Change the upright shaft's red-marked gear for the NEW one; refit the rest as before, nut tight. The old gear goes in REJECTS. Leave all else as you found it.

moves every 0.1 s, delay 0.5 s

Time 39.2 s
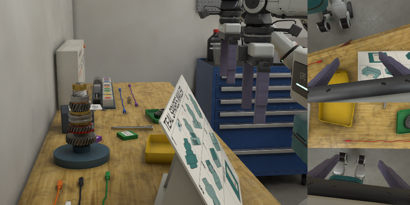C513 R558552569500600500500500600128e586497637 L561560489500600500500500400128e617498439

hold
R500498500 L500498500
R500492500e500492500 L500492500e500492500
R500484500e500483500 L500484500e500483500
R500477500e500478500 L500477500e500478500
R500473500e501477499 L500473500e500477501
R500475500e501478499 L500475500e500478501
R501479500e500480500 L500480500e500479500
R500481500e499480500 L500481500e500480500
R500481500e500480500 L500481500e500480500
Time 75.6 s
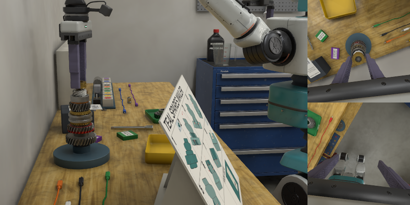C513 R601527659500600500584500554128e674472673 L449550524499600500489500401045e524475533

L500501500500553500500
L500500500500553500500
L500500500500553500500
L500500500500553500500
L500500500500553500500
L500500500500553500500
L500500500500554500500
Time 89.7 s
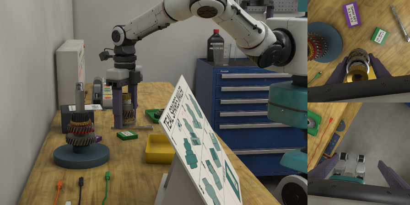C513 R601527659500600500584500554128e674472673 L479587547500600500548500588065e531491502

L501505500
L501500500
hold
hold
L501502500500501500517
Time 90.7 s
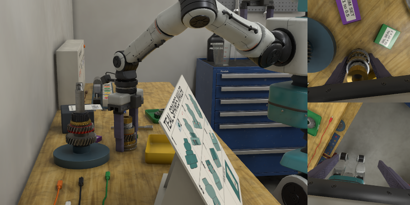C513 R601527659500600500584500554128e674472673 L480602547500600500548500588065e527496503

L500494499
L500480499
L500465500
L500457500
L499455500
L498456498e512490495
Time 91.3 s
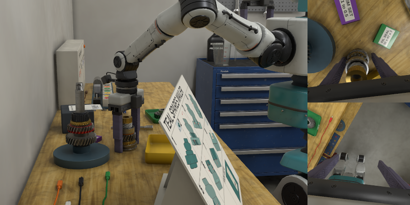C513 R601527659500600500584500554128e674472673 L480602547500600500549500587082e527495503

L495459496500497500504e509492497
L489463492500491500500e506493500
L483469487500486500500
L478473483500483500500
L475476481499482500500
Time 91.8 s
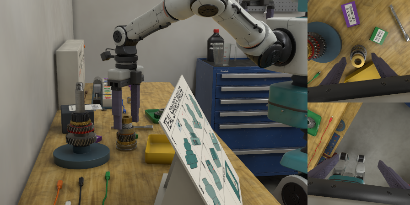C513 R601527659500600500584500554128e674472673 L480579547500600500549500587082e534488501

L474477481500481500500
L473478481500481500500
L473477480500481500500
L474477480499481500500
L474477480499481501500
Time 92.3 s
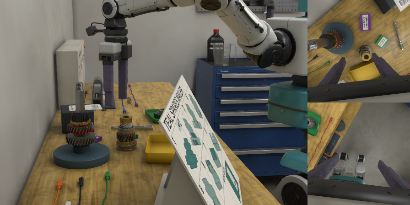C513 R601527659500600500584500554128e674472673 L470562539500600500524500597086e535485503

L475478481499483501500
L478481484500485500500
L485488489500489500500
L493495495
L498498499
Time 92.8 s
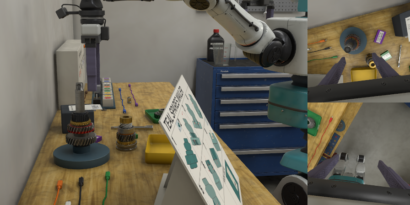C513 R601527659500600500584500554128e674472673 L455549528500600500488500599086e528485510

hold
hold
L500514499500500501500
L501530499
L501541500
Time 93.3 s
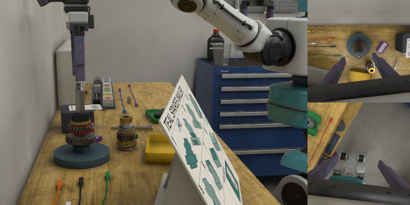C513 R601527659500600500584500554128e674472673 L449544524500600500472500596086e523487516

L500546500
L500548500
L500547500
L500538500
L499527500
L500515500
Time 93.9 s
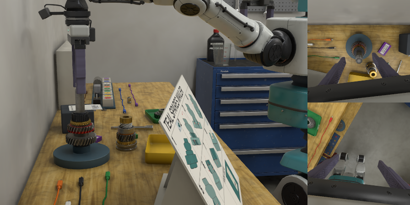C513 R601527659500600500584500554128e674472673 L449557523499600500472500596086e524491511

L500507500
hold
hold
L500500500500500500460
L500500500500500500460
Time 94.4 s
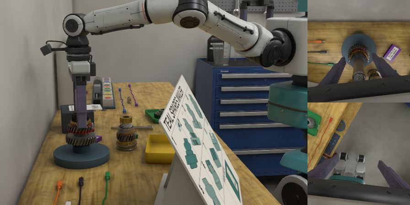C513 R601527659500600500584500554128e674472673 L449578523500600500472500596086e522497509

L500500500500500500460
L500499500500500500460
L500500499500500500490
L500500500500500500490
L500500500500500500490
hold
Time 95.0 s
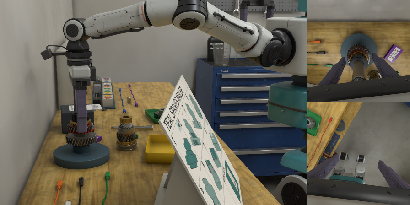C513 R601527659500600500584500554128e674472673 L449579524499600500472500596070e522497509

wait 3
L500488500
L500475500
L500460499
L500454499
L500450500
L500450500
L501452500
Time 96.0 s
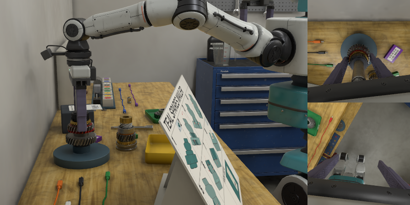C513 R601527659500600500584500554128e674472673 L449577523500600500472500596070e522496509

L501456500
L503463500
L505473501
L511487502500499500500
L518500503500497500500
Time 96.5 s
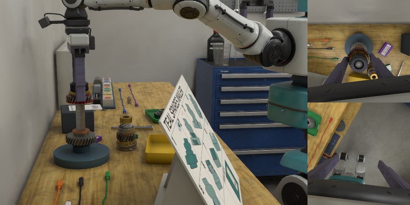C513 R601527659500600500584500554128e674472673 L449553523500600500472500596070e524488513

L527512504500496500500
L534520505500496500500
L540526506500496500500
L543529507500495499500
L543529507501495499500
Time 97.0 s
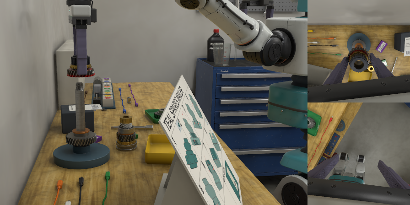C513 R601527659500600500584500554128e674472673 L452540524500600500471500596070e528483512

L543528507501495499500
L543528507500495499500e523501484
L543528507500495499500e520508482
L542529507500495499500e519514480
L542528506500495499500e517517481
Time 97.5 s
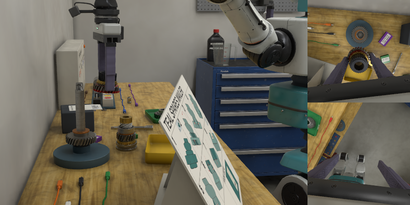C513 R601527659500600500584500554128e674472673 L472555527498600500463500593070e545480499

L540527506500496499500e516515484
L537524506500496500500e515507491
L529518505500497499500
L521511503500498499500
L510505501
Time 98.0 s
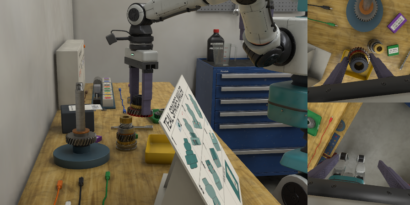C513 R601527659500600500584500554128e674472673 L495572531499600500454500589070e557485489

L503500501
hold
hold
L501508500
L501519499501500500500
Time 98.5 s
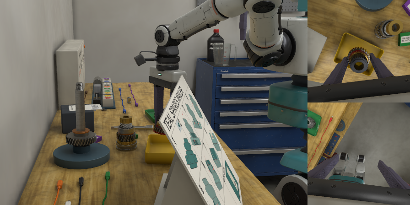C513 R601527659500600500584500554128e674472673 L511584534499600500449500586070e562486486

L501525500
L500524500
L501519501
L501513500
L501505500
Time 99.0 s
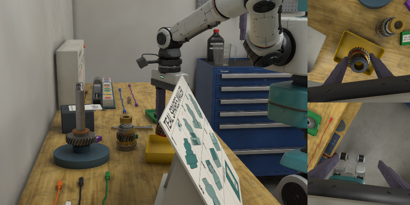C513 R601527659500600500584500554128e674472673 L511587534500600500449500586070e560487487

hold
hold
L500502500500500500510
L500502500500500500509
hold
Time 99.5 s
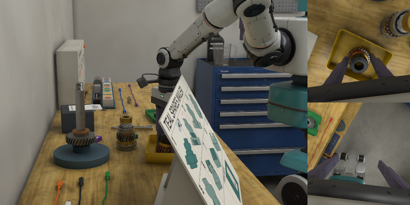C513 R601527659500600500584500554128e674472673 L511599533500600501449499586071e554489488

hold
L500498500
L500494500
L501493500
L501494500
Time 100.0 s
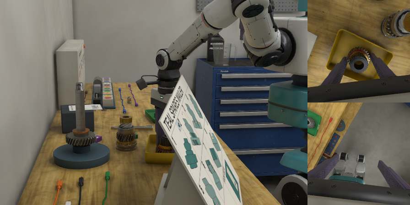C513 R601527659500600500584500554128e674472673 L511599534500600501449500586080e553489488

L500496500
hold
hold
L500500500500500500460
L500500500500500500460
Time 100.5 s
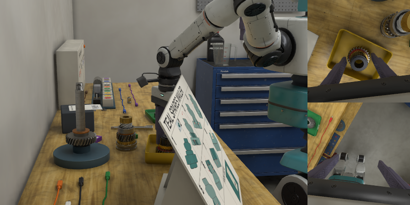C513 R601527659500600500584500554128e674472673 L512597534500600500449499586079e555488488

L500500500500500500460
hold
L500500500500500500460
L500500500500500500460
L500500500500500500490
L500500500500500500490
L500500500500500500490
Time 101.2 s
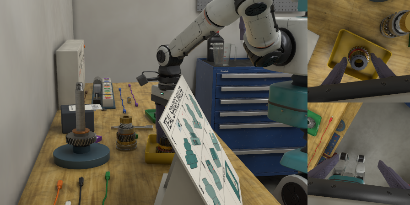C513 R601527659500600500584500554128e674472673 L511597534500600501449499586055e555488488

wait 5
L500488500
L500476501e513497497
L501473507500501500500e511498497
L502475514500503500500
L502480527500506500500
L502484538500509500500
L503487546500511500500
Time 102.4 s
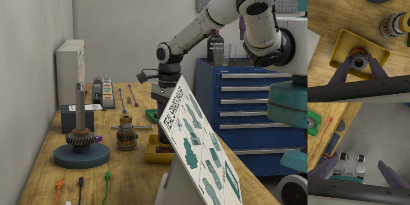C513 R601527659500600500584500554128e674472673 L511592534500600500449500586055e558487487

L504487551500512500500
L504488553501512500500e454517519
L503489554501512500500
L503491553501512500500
L503493551501511500500
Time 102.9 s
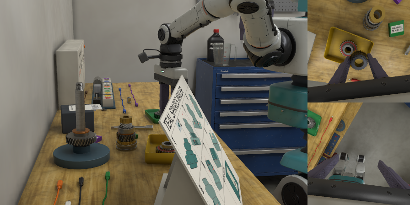C513 R601527659500600500584500554128e674472673 L512581550500600500460500592055e550487490

L503495539501508500500
L502497525501506500500e476534519
L501498518501504500500e485521515
L500498516501503500500e490507514
L500498516501503500500e495487515
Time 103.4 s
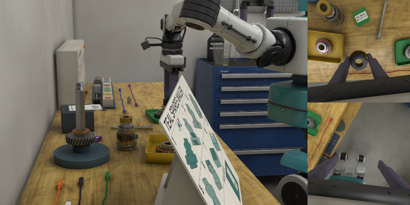C513 R601527659500600500584500554128e674472673 L514576579500600499482501598055e522502505

L501498517501504500500e499471516
L502499522500505501500e499464522
L502500535500508501500e498458539
L504503547501511500500e499457553
L504505554501512499500e500467559
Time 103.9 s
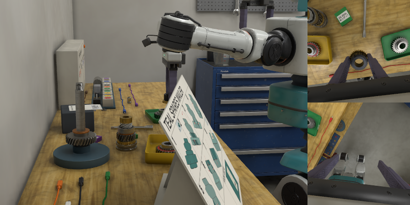C513 R601527659500600500584500554128e674472673 L515576589500600500490500599055e514510514

L504506554501512500500e498484558
L504506552501511500500e499494553
L503506548502510500500
L502504537502509500500
L501502525501506500500
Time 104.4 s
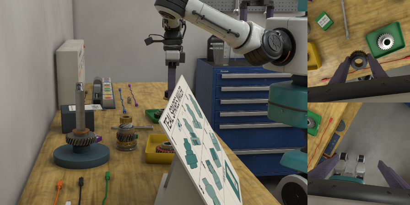C513 R601527659500600500584500554128e674472673 L516577610500600499506501600055e513489538

L500500512
hold
hold
hold
hold
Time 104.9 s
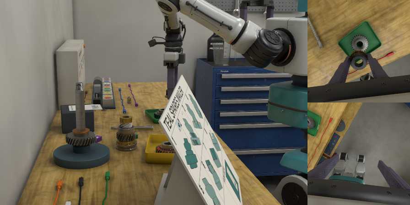C513 R601527659500600500584500554128e674472673 L518581632500600500523500597055e514487562

L499500500
L492505501
L485512502
L482518503500500501500
L483521502
L490521502
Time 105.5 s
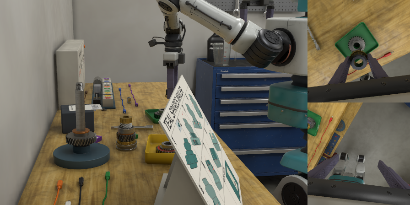C513 R601527659500600500584500554128e674472673 L518581633500600500524500597055e514487562

L496519501
L499515500
L500511500e496508501
L500506500e497506500
Le499501499
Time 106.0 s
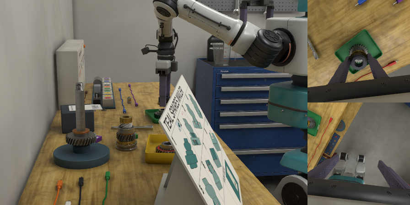C513 R601527659500600500584500554128e674472673 L510591634500600500524500597055e512492566

hold
hold
L500501500500500500531
hold
hold
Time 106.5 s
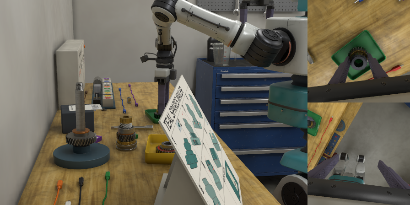C513 R601527659500600500584500554128e674472673 L510596634499600500524500597055e511495567

hold
hold
hold
hold
L501503500
L500505500
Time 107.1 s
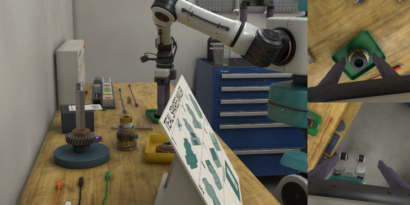C513 R601527659500600500584500554128e674472673 L510597634499600500524500597086e511495567

L500505499
L500504500
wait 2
L500500500500500500460
L500500500500500500460
L500500500500500500460
